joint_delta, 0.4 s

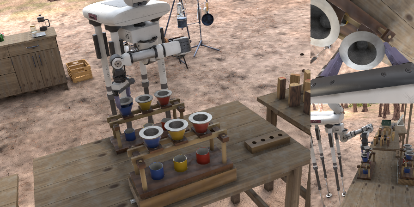R joints -9 109 84 113 -110 -88 -138, 518 -340 257, 0 0 -100, 54 -84 0, 97. Torso joints 660. Base. Camera 1988 -958 1010, -79 43 -45, 53 84 -12

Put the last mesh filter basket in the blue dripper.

R500492510505511507497495 B500500500
